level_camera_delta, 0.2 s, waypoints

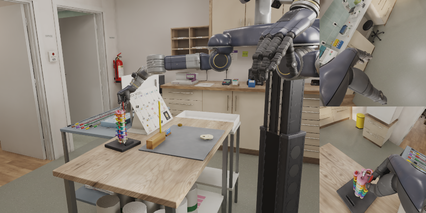R -229 333 1456, -6 93 -37, -98 1 20, 0, tips 16 34 125, 17 52 126, 6 44 67, -10 42 59, -22 41 53. L 258 66 577, 0 100 0, 92 0 40, 96, tips 15 12 123, 21 -106 124, 4 -106 125, -13 -107 122, -28 -104 102. Base. Camera 565, -1 23 97, 100 4 0

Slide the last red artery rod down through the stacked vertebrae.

R500500500500500500503t500497499i500503501m500500501r500500500l500500500 L500500500500500500500 B500500500
